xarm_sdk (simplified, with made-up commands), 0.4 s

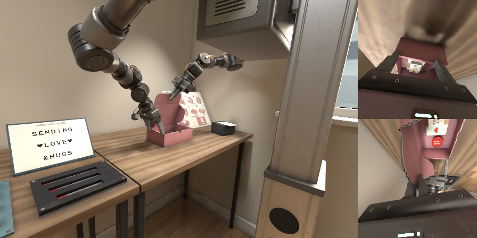R 496 -120 240, 33 55 -77, -93 5 -36, 7. L 469 5 81, -2 -44 -90, 100 -4 -1, 92. Base. Camera -147 540 299, 65 -74 -19, -75 -66 5
right.set_servo_cartesian([496.0, -119.7, 240.3, -154.8, 32.2, -79.1])
right.set_gripper_position(53)
left.set_servo_cartesian([469.2, 4.9, 80.7, -179.6, 26.0, 88.1])
left.set_gripper_position(709)
base.move(0.0, 0.0, 0.0)

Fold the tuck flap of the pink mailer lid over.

right.set_servo_cartesian([539.1, -119.8, 227.7, -125.1, 22.1, -64.8])
right.set_gripper_position(64)
left.set_servo_cartesian([469.0, 6.8, 65.8, -179.9, 24.8, 87.8])
base.move(0.1, 0.0, 0.0)
